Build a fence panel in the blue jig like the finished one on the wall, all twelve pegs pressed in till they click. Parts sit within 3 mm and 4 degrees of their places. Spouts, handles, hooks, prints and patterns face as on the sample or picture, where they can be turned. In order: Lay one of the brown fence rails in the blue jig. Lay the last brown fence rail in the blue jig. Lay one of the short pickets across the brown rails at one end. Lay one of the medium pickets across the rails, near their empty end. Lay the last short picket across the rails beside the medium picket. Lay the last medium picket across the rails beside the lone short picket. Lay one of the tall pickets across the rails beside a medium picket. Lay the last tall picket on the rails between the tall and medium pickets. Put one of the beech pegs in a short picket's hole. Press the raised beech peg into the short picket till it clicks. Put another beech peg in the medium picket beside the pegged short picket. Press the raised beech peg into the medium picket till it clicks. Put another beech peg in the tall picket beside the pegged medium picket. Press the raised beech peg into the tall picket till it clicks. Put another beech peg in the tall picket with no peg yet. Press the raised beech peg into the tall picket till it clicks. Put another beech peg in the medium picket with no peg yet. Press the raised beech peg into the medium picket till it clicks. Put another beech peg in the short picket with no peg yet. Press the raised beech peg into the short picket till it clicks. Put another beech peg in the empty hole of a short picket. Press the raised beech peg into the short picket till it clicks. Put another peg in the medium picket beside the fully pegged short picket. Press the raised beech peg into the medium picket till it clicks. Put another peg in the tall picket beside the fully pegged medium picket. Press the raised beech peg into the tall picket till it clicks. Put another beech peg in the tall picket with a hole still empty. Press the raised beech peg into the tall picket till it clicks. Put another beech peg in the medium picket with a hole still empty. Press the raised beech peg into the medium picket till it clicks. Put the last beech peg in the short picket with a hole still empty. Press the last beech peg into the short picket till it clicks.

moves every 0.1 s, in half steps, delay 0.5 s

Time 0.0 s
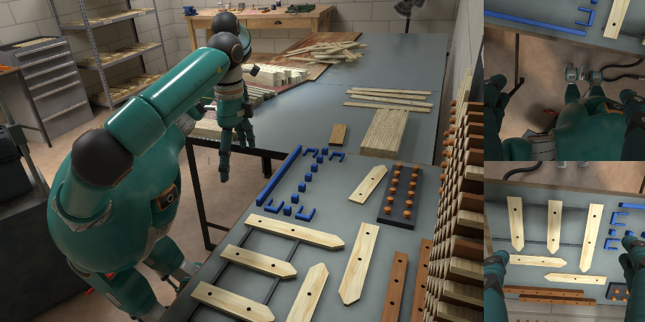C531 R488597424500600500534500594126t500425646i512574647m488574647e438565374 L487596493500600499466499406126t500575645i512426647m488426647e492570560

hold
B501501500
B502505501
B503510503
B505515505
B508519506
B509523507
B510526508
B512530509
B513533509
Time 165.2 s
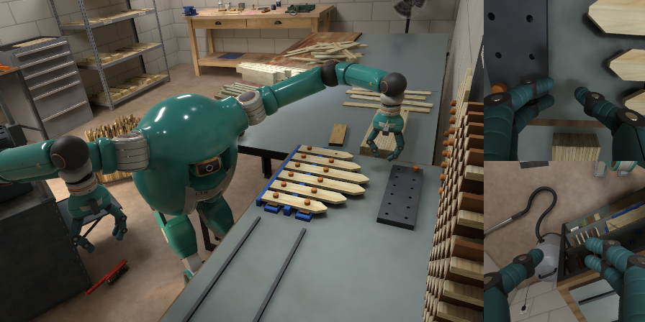C531 R406637409500600500577500564048t500467645i512532647m488532646e340600439 L607650502499600499411500546023t500521645i512480646m488481646e575601570

L508534499t500495500i500504500
L502528499m500504500
L500516500t500495500i500504500m500504500
L500508500t500495500i500504500m500504500
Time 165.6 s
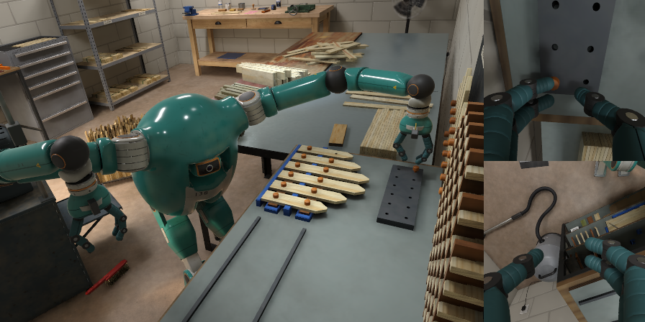C531 R406637409500600500577500564048t500467645i512532647m488532646e341600439 L625653496503600498411504546023t500520645i512480646m488481646e577602556

Lt500495500i500504500m500504500
Lt500499500i500499500m500501500
Lt500495498i500503499m500503499
Lt500491495i500507497m500507497
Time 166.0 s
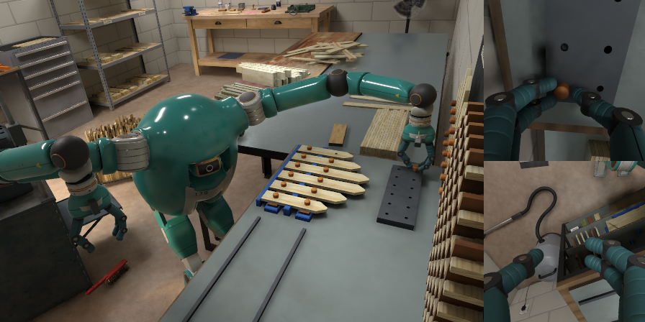C531 R406637409500600500577500564048t500467645i512532647m488532646e341600439 L627659495504600497411505546015t500516645i512484646m488484646e578605555

L500498500t500492496m500506497
L500486500
L498470501t500492497i500508498m500506498
L484458508
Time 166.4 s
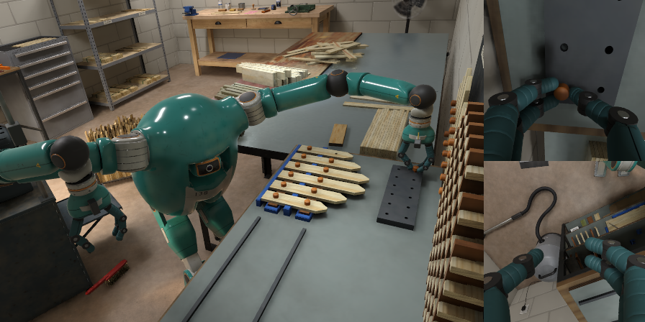C531 R406637409500600500577500564048t500467645i512532647m488532646e341600439 L627660496504600497411505546011t500513646i512485647m488487647e578605555

L467452521
L443460537
L421476550501500502500i500508497m500506498
L410488556t500490496m500507498
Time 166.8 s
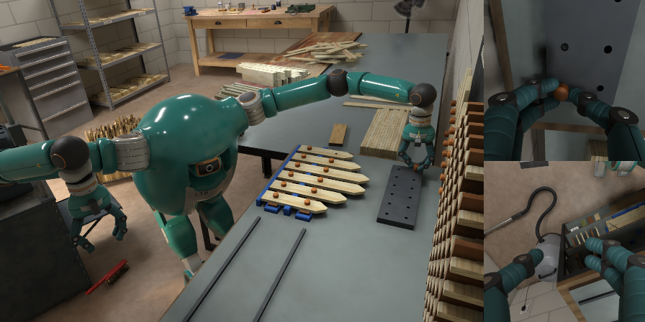C531 R406637409500600500577500564048t500467645i512532647m488532646e341600439 L627657495504600497411505546008t500512645i512486646m488488646e578605555

L408496557t500489495i500509496m500508497
L406500558i500510496
L408500557
L410500556
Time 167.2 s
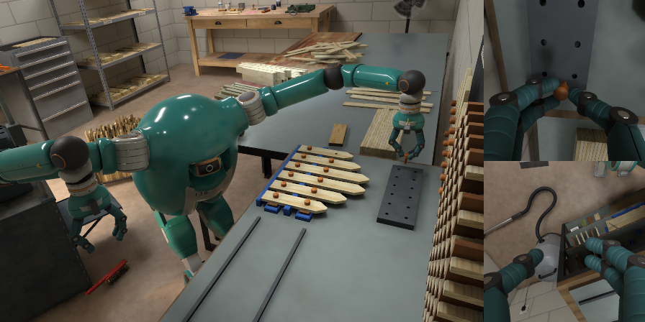C531 R406637409500600500577500564048t500467645i512532647m488532646e341600439 L618649501505600497412506546008t500512645i512486646m488488646e576601563

L410500556
L412502555
L417504551e460506563
L438506539
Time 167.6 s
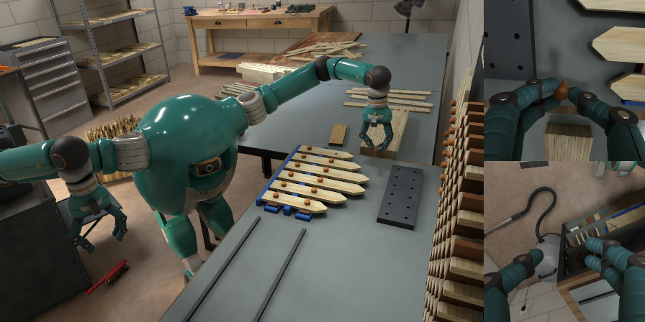C531 R406637409500600500577500564048t500467645i512532647m488532646e341600439 L598647514506600497412506546007t500512645i512486646m488488646e571599583

L462508523
L483506511
L496502501500500500500
hold
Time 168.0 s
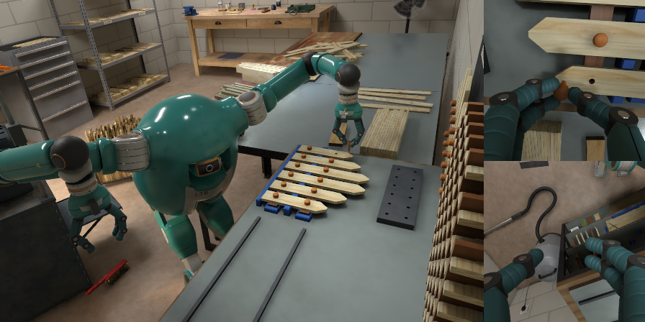C531 R406637409500600500577500564048t500467645i512532647m488532646e341600439 L579647526506600498412506546007t500512645i512486646m488488646e562598598

L500500500
L500502500
L501510502497502499500
L501518504495502498500
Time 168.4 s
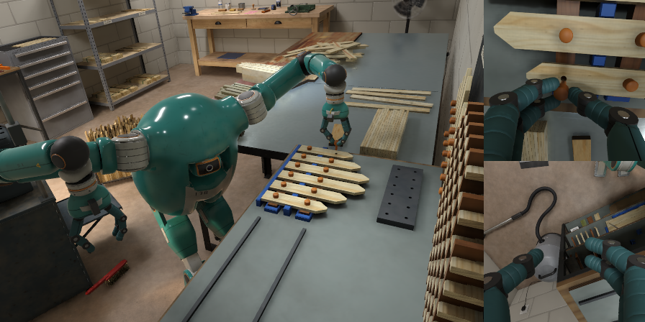C531 R406637409500600500577500564048t500467645i512532647m488532646e340600439 L572648531505600498412506546007t500512645i512486646m488488646e557599605

L500524504496500500500
L499530503
L500528500
L500524500t500492497i500508497m500506498
L498516501t500497499i500503499m500502499
L500508500t500501500i500499500m500499500
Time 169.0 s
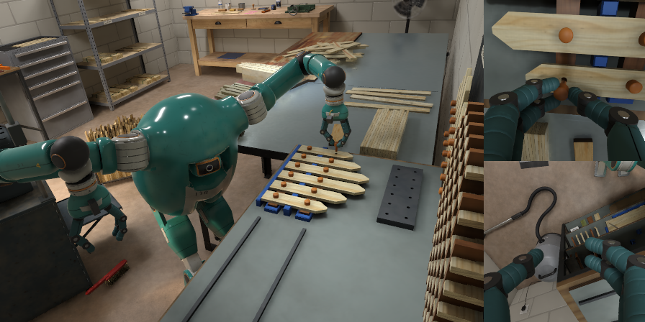C531 R406637409500600500577500564048t500467645i512532647m488532646e340600439 L572650531506600496412508547007t500512645i512486646m488488646e556599607

Lt500502500i500498500m500498500
Lt500504500i500497500m500496500
Lt500504500i500496500m500495500
Lt500506500i500495500m500494500
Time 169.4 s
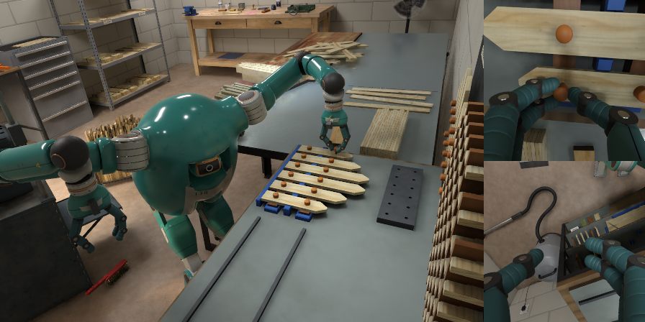C531 R406637409500600500577500564048t500467645i512532647m488532646e340600439 L572656531506600495412508547007t500511645i512486646m488488646e555599607

Li500497500
L500498500i500499500
L500484500501500504500
L504468499505500507500
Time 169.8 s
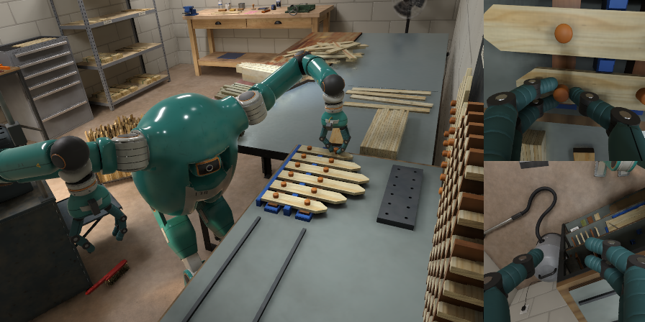C531 R406637409500600500577500564048t500467645i512532647m488532646e340600439 L572657531506600495412508547012t500514645i512484646m488486646e555599607

L516466492509500512500
L525474486512500515500
L526488484509500513500m500500501
L521504488508500510500
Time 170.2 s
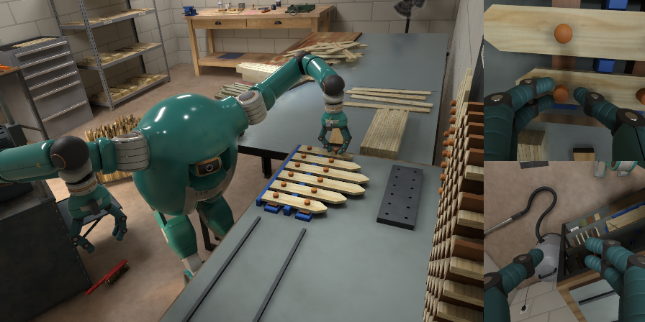C531 R406637409500600500577500564048t500467645i512532647m488532646e340600439 L572657531506600495412508547022t500520645i512480646m488481646e555599607

L510520494
L504530499501500502500
L500538500
L500544500t500501501
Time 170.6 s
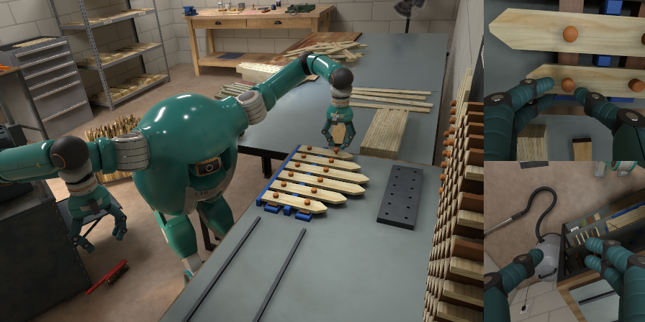C531 R406637409500600500577500564048t500467645i512532647m488532646e340600439 L574651530498600501412498547023t500520645i512480646m488480646e559598602

L500534500t500502502
Lt500504503
Lt500505504
Lt500506505
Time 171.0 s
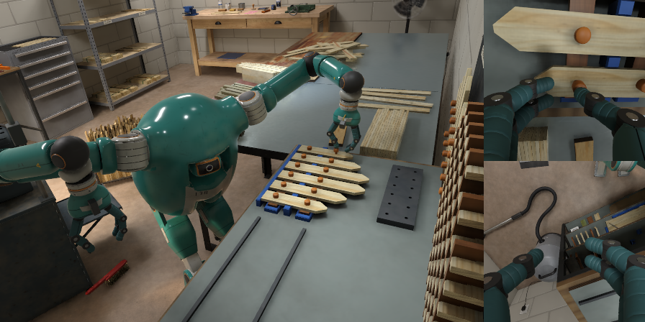C531 R406637409500600500577500564048t500467645i512532647m488532646e340600439 L577653528493600504412492547022t500520644i512480646m488480647e563598598

Lt500506505
L503516501t500507506
L503502501
L501478502499498496500t500508505
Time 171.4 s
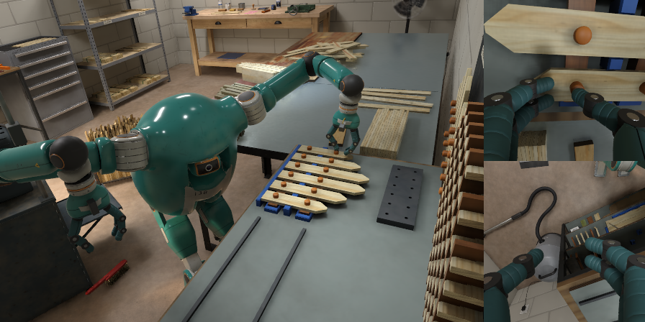C531 R405637409500600500577500564048t500467645i512532647m488532646e340600439 L577656528492600504412491547020t500517642i512480646m488480647e563598597

L497450503497498493500t500511503i500497501m500497500
L493424503496500491500t500512499i500489501m500489500
L489418504495500491500t500515497i500482500m500482500e498504505
L482436509495500493500t500511497e495508510
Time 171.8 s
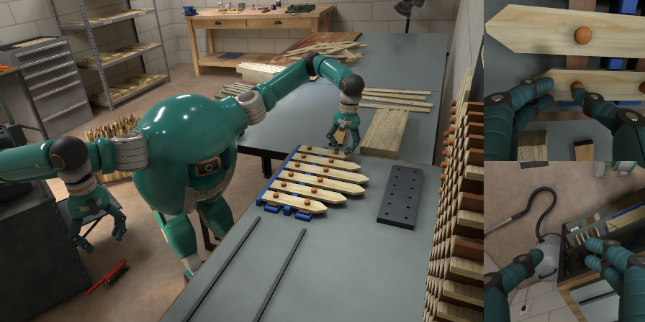C531 R405637409500600500577500564048t500467645i512532647m488532646e340600439 L577655528492600505412490547020t500518644i512480646m488480647e563598597

L475462514498500494500t500506498e491502514
L473490515499500496500
L476506511
L487508505500500500500
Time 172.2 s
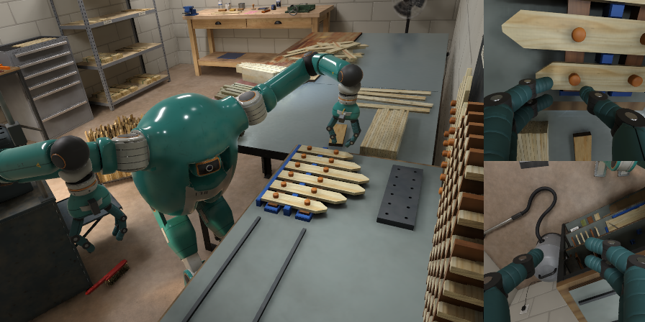C531 R406637409500600500577500564048t500467645i512532647m488532646e340600439 L576645528496600503412495546034t500529649i512477647m488477647e562598598

L496504501
hold
hold
L496490501
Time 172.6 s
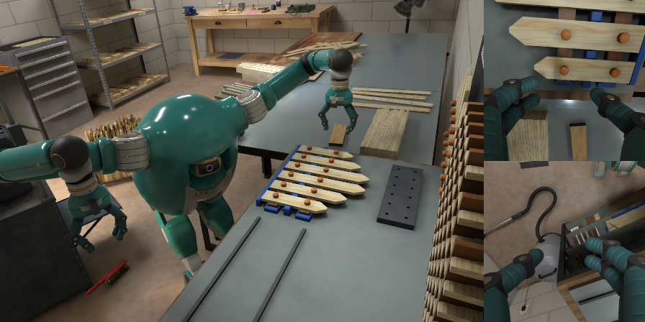C531 R406637409500600500577500564048t500467645i512532647m488532646e340600439 L572636531500600500411500546059t500539646i512462647m488463647e560599601

L493478503
L487460505
L479444508
L475438507
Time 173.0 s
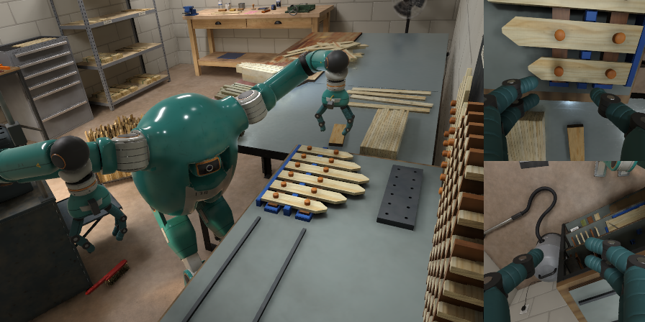C531 R406637409500600500577500564048t500467645i512532647m488532646e340600439 L570637532500600500411500546060t500539646i512462647m488462647e559599603

L478440509
L483454506
L491472504e496484495
L496488501e494486500
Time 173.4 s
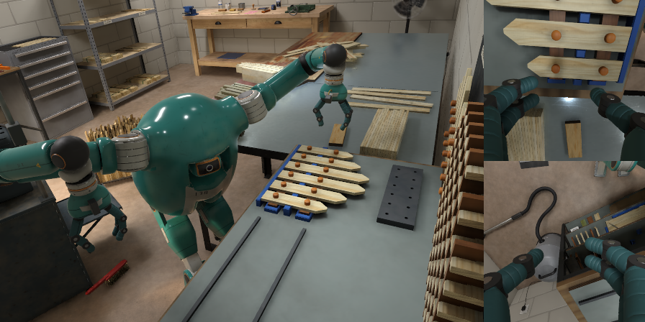C531 R406637409500600500577500564048t500467645i512532647m488532646e340600439 L568631533500600500411500546060t500539646i512462647m488462647e559599602

L498498501e498496501
Le500498500
hold
hold
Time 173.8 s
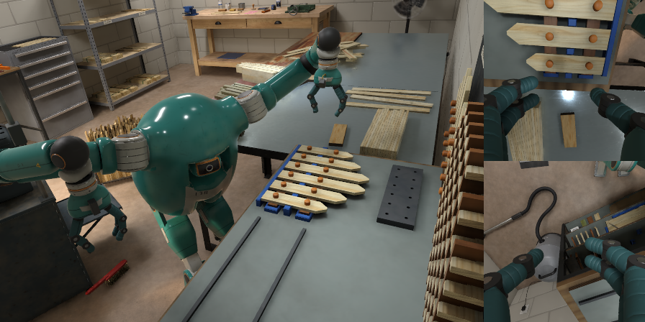C531 R406637409500600500577500564048t500467645i512532647m488532646e340600439 L563619534500600500411501546060t500539646i512462647m488462647e561597600

hold
hold
hold
hold
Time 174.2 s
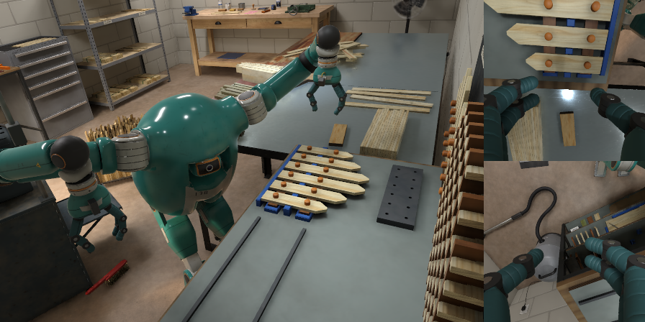C531 R406637409500600500577500564048t500467645i512532647m488532646e340600439 L563618534500600500411500547060t500539646i512462647m488462647e560596600

hold
hold
hold
hold
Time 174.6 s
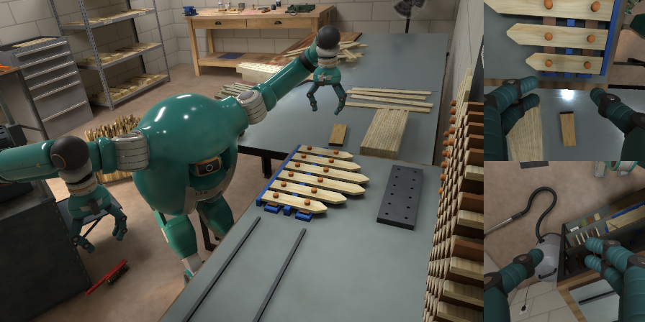C531 R406637409500600500577500564048t500467645i512532647m488532646e340600439 L563619534500600500411500547060t500539646i512462647m488462647e560596600

hold
hold
hold
hold
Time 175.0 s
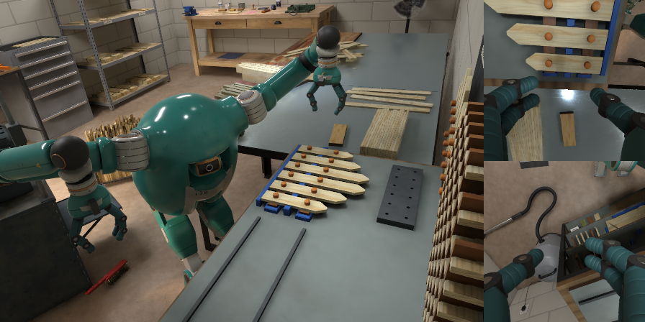C531 R406637409500600500577500564048t500467645i512532647m488532646e340600439 L563619534500600500411500547060t500539646i512462647m488462647e560596600

done
